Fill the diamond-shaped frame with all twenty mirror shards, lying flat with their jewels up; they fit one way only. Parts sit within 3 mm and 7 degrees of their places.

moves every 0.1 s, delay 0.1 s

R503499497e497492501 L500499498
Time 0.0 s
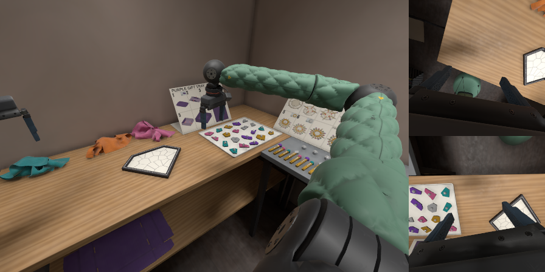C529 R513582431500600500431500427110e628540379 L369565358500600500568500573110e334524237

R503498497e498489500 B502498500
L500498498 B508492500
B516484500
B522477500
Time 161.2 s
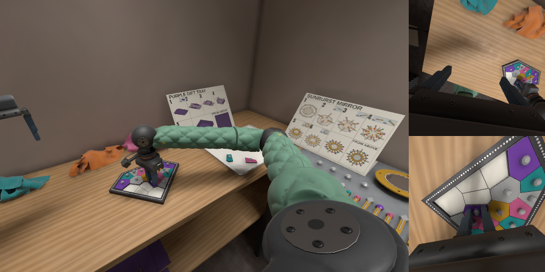C529 R450631393500600499417500556021e574589405 L370565358500600500568500573110e335524237

R500493498
R501487499
R507482503500503500500
R515480507500506500500
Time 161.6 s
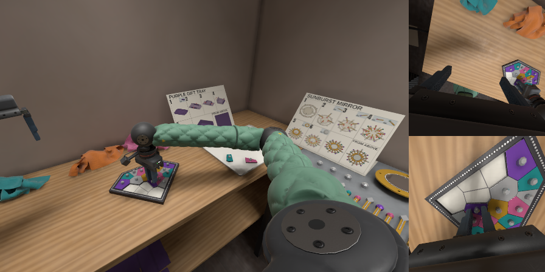C529 R450628393500600500417500556021e574588405 L370565358500600500568500573110e335524237

R528481513500509500500
R539485518500511500500
R546488523500513500500e544476489
R547491524500514500500e546477486
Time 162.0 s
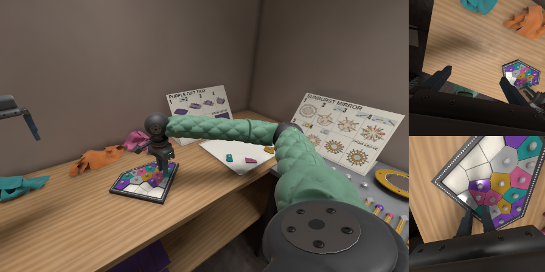C529 R463621400500600499426500568021e586582403 L370565358500600500568500573110e335524237

R549492525500514500500
R551494526500515500500
R550495525500514500500
R550497525500514499500
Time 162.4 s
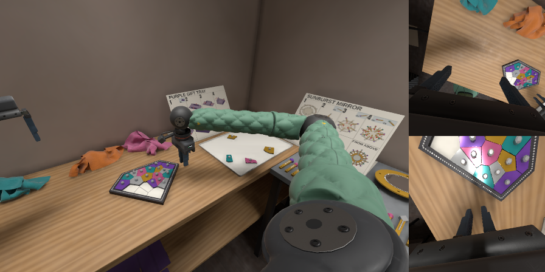C529 R484620411499600499442500582021e607571395 L370565358500600500568500573110e334524237

R550498526501514499500
R549499525500514500500
R549499524500514500500
R551501525500515500500
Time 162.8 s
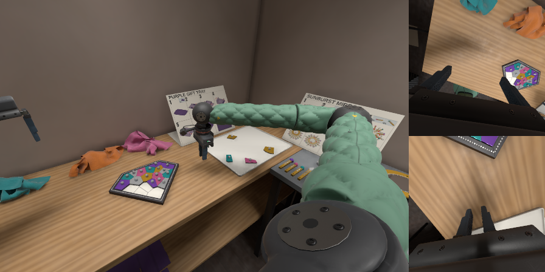C529 R505620422500600499460501592021e624559384 L369565358500600500568500573110e334524237

R550502525501514500500
R550504525501514500500
R544506522500514500500e515489485
R536508517500513499500
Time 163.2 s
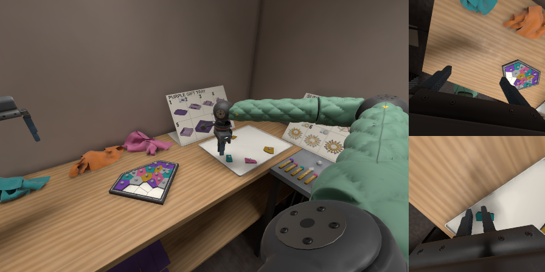C529 R526622433499600500481500598021e635547373 L369565358500600500568500573110e334524237

R524509511500510499500
R514511506500507500500
R506509502501504500500
R502505500
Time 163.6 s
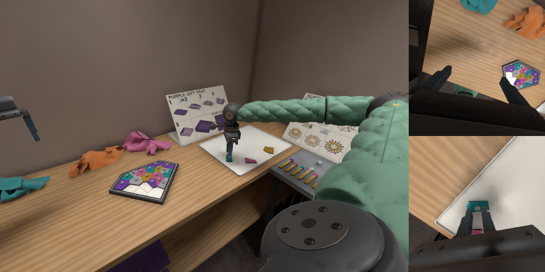C529 R535627437500600499494501600021e639544369 L369565358500600500568500573110e334524237

hold
R500499499
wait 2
R500504498
R500510498
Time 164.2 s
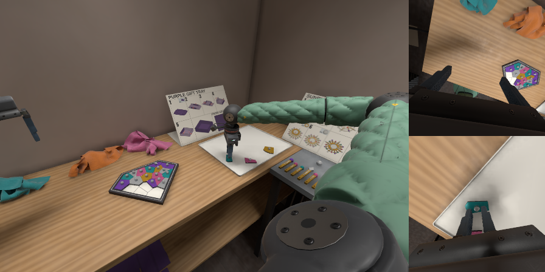C529 R536628438500600500495500600021e639544369 L369565358500600500568500573110e334524237

R500511499
R500507499
hold
hold
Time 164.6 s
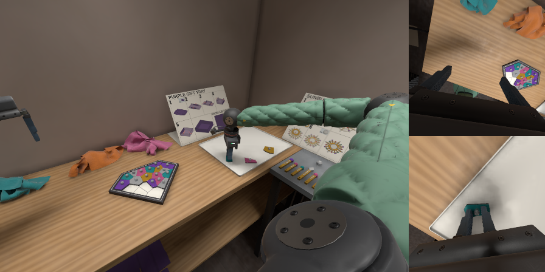C529 R536632437500600500495500600021e638545370 L369565358500600500568500573110e334524237

R500498499500501500480
hold
R500499499500500500500
hold
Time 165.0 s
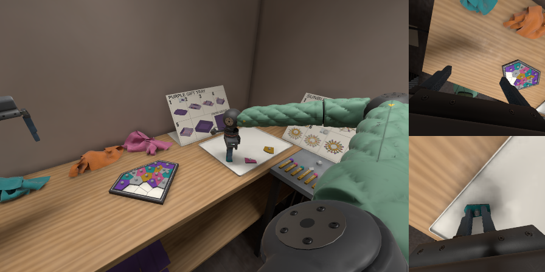C529 R535633437500600500495500600019e638545370 L369565358500600500568500573110e334524237

hold
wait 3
R500494499
R499488498500501500500
R495482496500506500500
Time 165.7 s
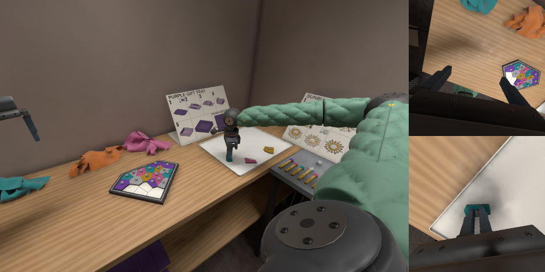C529 R535632437500600500495500600012e638545370 L369565358500600500568500573110e334524237

R487480492500512500500
R475481485500519500500
R465484480500524500500
R459488477500528500500
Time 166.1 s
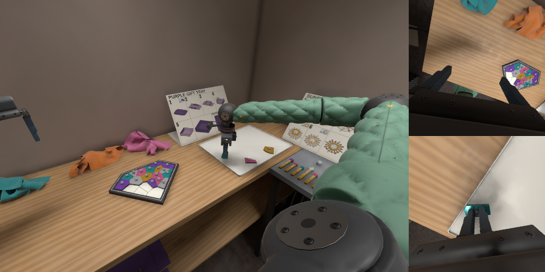C529 R528625433500600500516500599012e637546371 L369565358500600500568500573110e334524237

R454490474500530500500
R454492473500531500500
R454493473500531500500
R454494473500530500500
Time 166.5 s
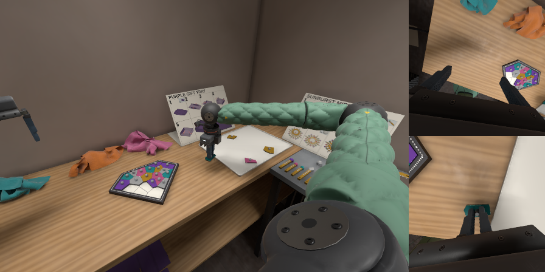C529 R509621423500600500558500582012e629554380 L369565358500600500568500573110e334524237

R454495474500530500500
R452496473500532500500
R454496474500531500500e456528525
R453497473500531500500e454528524
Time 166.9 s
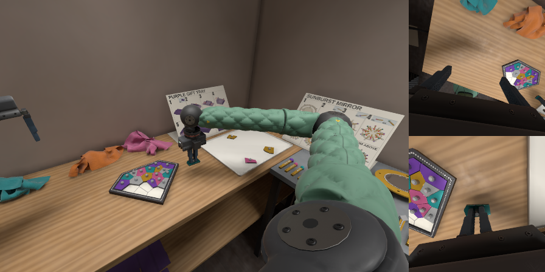C529 R489620413500600500588500548012e615566390 L369565358500600500568500573110e334524237

R452498473500531500500e450528523
R453500472500531500500
R454499473500531500500
R454500474500530500500
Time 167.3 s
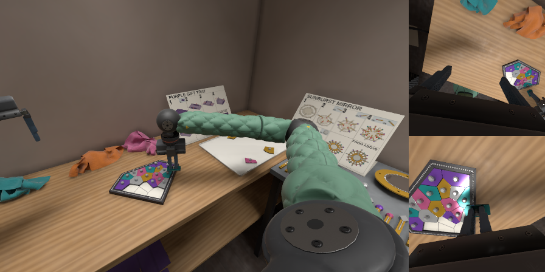C529 R469620402500600500600500505012e596577399 L370565358500600500568500573110e335524237

R454502474500530500500
R459504476500529500500
R465505479500528500500
R476506485500523500500
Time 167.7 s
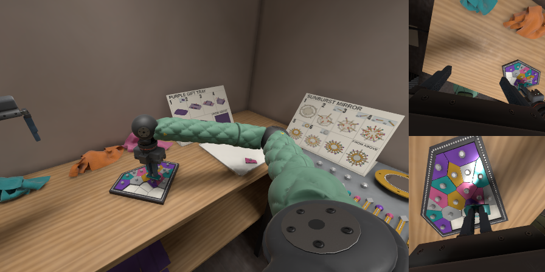C529 R450622392500600499592500462012e576587405 L370565358500600500568500573110e335524237

R485507490500516501500e481508502
R493506494500509501500e490504501
R498504497e493506499
R500503499e495505499
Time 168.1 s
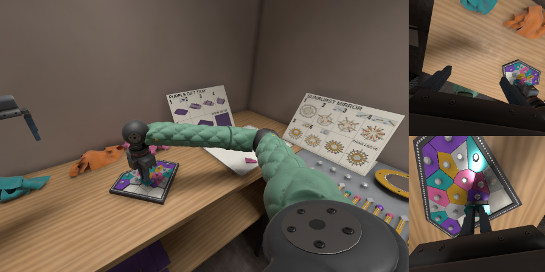C529 R444625389499600499583500444012e568590406 L370565358500600500568500573110e335524237

R500502499
hold
hold
hold
R501503498
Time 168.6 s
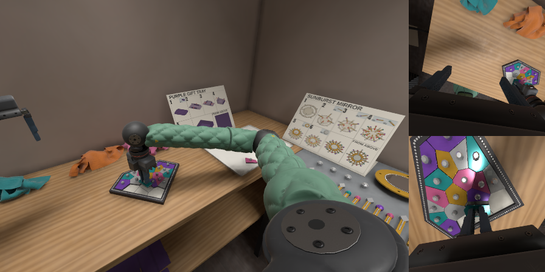C529 R444626389499600499583500444012e568591406 L370565358500600500568500573110e335524237

R501508498
R500510498
R500508499
R500506499
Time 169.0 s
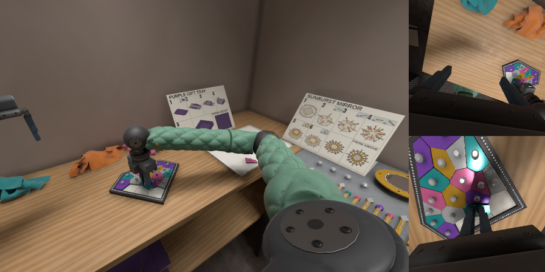C529 R444630389499600499583500444012e568592405 L370565358500600500568500573110e335524237

R500503500
R500501500
hold
hold
R500499499500500499510
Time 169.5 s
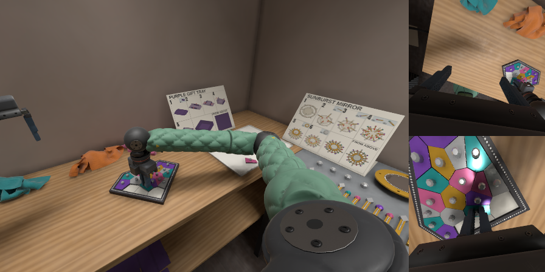C529 R444631389499600499583500444012e569593405 L370565358500600500568500573110e335524237

R500499499500500499509
hold
hold
R500496499
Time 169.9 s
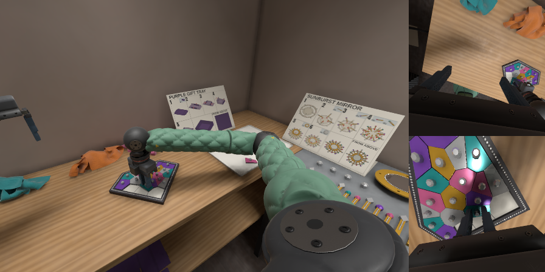C529 R444632389500600499583499444021e568593405 L370565358500600500568500573110e335524237

R500491499
R504485500501498500500
R512482503501494500500
R523482509500488500500
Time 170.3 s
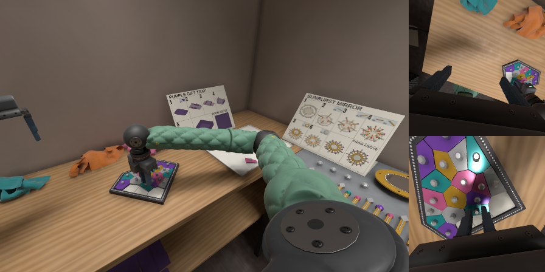C529 R446628389500600500584500446021e568592405 L370565358500600500568500573110e335524237

R535484515500482500500
R545487520500479500500
R552490523500477500500
R556492525500476500500
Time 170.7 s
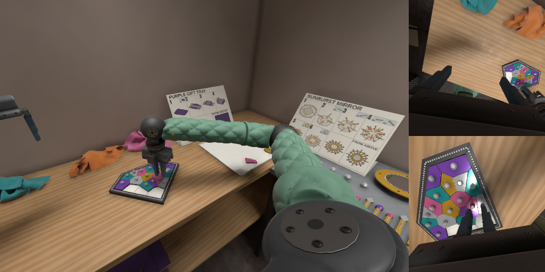C529 R461622396500600500595500470021e583584403 L370565358500600500568500573110e335524237

R557493526500476500500
R560494527500476500500
R559495526500477500500
R561495527500477500500
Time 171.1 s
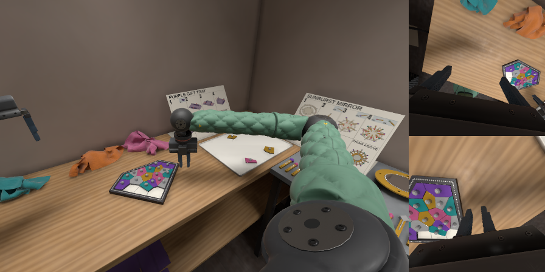C529 R486620408500600500600500504021e608571394 L370565358500600500568500573110e334524237

R561495528500476500500
R559496526500476500500
R559497526500476500500
R559497526501477500500e529473472
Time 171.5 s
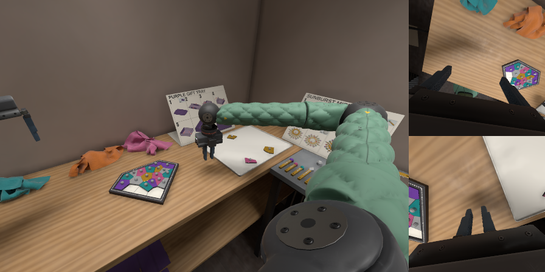C529 R511619419500600499592501539021e629554380 L369565358500600500568500573110e334524237

R561498527501476500500e526476472
R561498527500476500500e522477474
R560500526500476499500
R559500527501476500500
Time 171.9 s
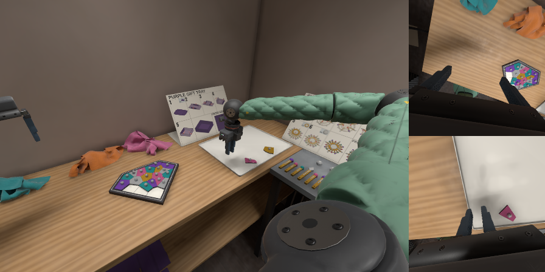C529 R537619431500600499573501568021e641541366 L369565358500600500568500573110e334524237

R559500527501477500500
R560500526500477500500
R560501526500476500500e507495489
R558502526501476500500e506498491
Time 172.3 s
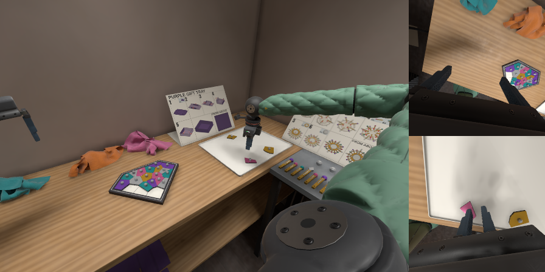C529 R563620443500600499545501589021e648531356 L369565358500600500568500573110e334525237

R556503525501476500500e504499494
R550504522500477499500e501502499
R541505518500478499500e500505502
R531507513501481500500
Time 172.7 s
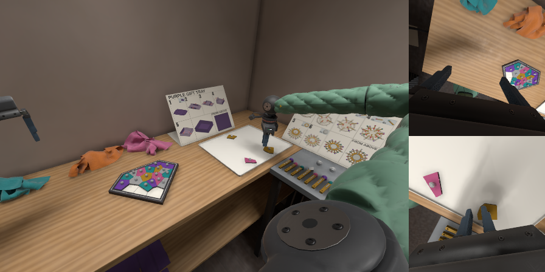C529 R586623453500600499512501599021e650530351 L369565358500600500568500573110e334524237

R519508508501485500500
R511509503500490499500
R504507501
R501503499501499500500
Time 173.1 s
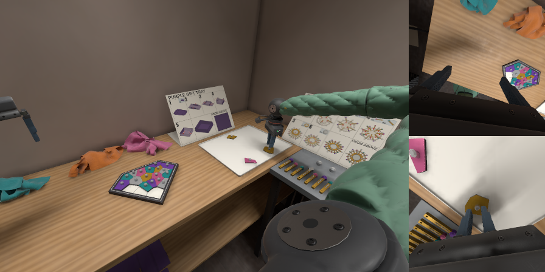C529 R593627456500600499493501600021e651531350 L369565358500600500568500573110e333525237

hold
R500498498
hold
hold
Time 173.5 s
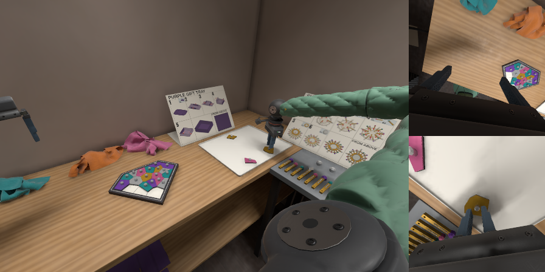C529 R593628456500600500493500600021e651530350 L369565358500600500568500573110e334525237

R500504499
R500510499500499500500
R500510499
R500507499
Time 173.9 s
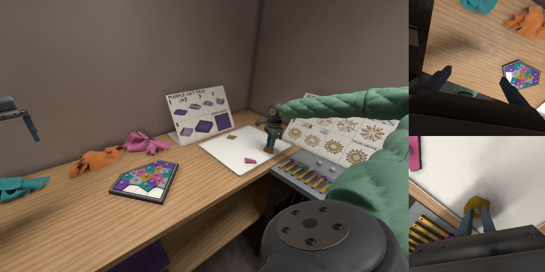C529 R593631456500600500492500600021e650531351 L369565358500600500568500573110e334525237

hold
hold
R500498499500500500480
hold
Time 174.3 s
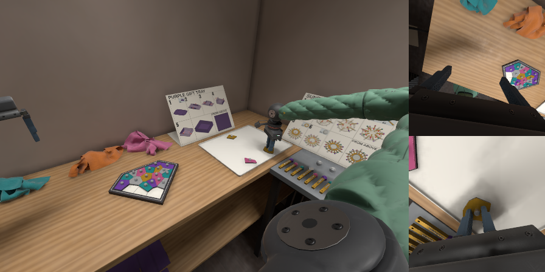C529 R593633456500600500492500600021e650531352 L369565358500600500568500573110e334525237

hold
hold
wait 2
R501493498
R499488498
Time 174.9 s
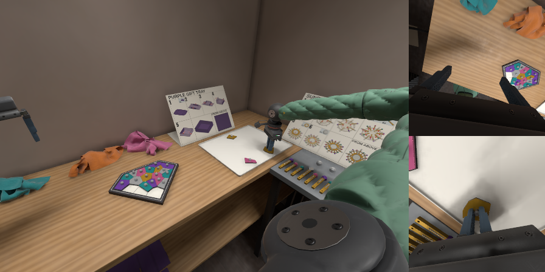C529 R593633456500600500492500600012e650531352 L369565358500600500568500573110e334525237

R494483495500503500500
R486482491500506500500
R475484485500510500500e498503504
R464487479500512500500e497505506
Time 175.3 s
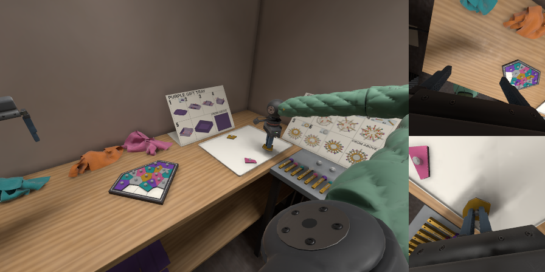C529 R589627454500600500498500600012e650530351 L369565358500600500568500573110e334525237

R456489475500514500500e496506508
R452490472500515500500
R448491470500516500500
R446492468500515500500
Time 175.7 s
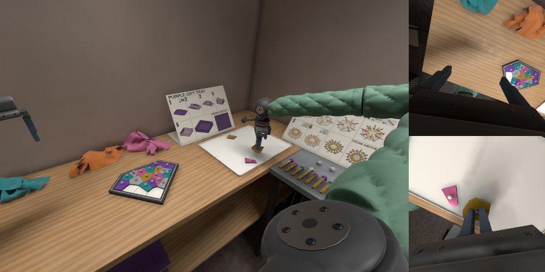C529 R570623444501600500519500598012e650530351 L369565358500600500568500573110e334525237

R444493467500515501500
R445494467499516501500e488520522
R445495467499516500500
R444496468500515500500
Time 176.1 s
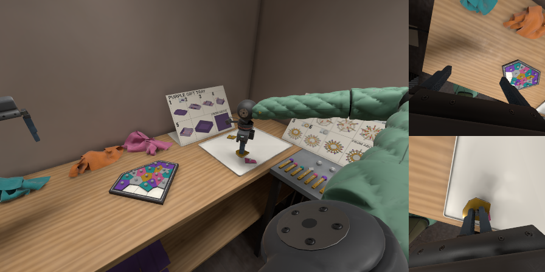C529 R547621431500600500541500591012e647534357 L369565358500600500568500573110e334525237

R444497467500515500500
R445497468500516500500
R446497468500516500500
R446497468500515501500
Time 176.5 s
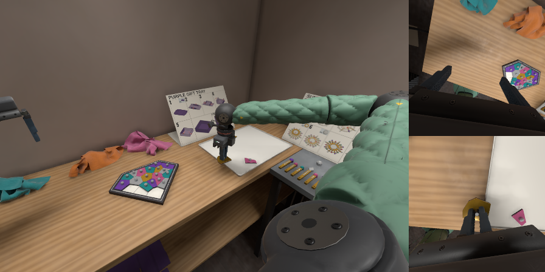C529 R522620418500600500561500579012e639543369 L369565358500600500568500573110e334525237

R446498468500515501500
R444498467500516500500
R443499467500516500500
R445500468500515500500
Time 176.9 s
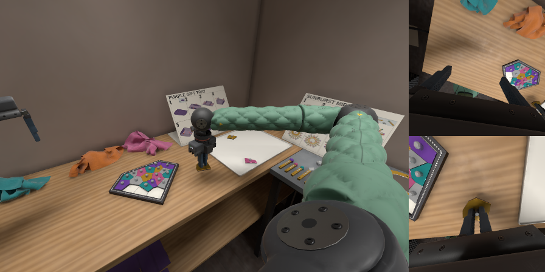C529 R499620405500600500578500563012e626557383 L369565358500600500568500573110e334524237

R446500468500515500500e445541532
R446500468500515500500e441536530
R448501469500515500500e440534526
R451502471500515500500
